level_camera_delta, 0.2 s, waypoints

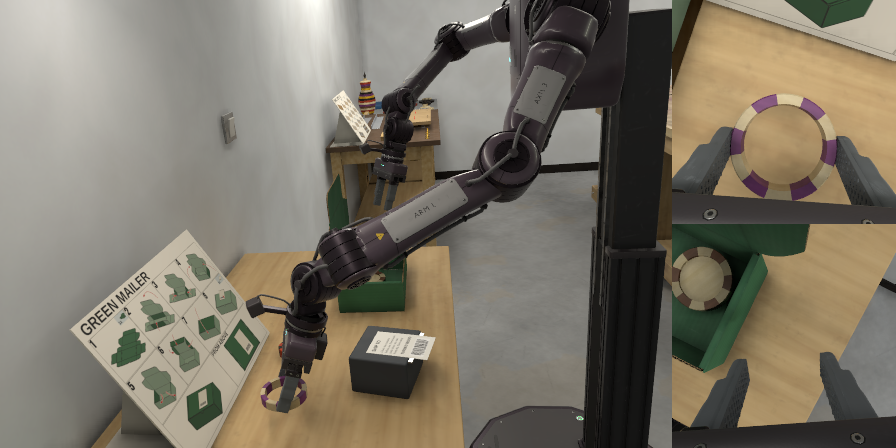R 82 473 1487, -29 95 -13, -39 1 92, 55. L -149 567 800, -38 93 -2, -6 0 100, 78. Base. Camera 639, -4 33 94, 99 11 0

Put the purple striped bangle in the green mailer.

R500495500500501500500 L500494500500501500490 B500500500
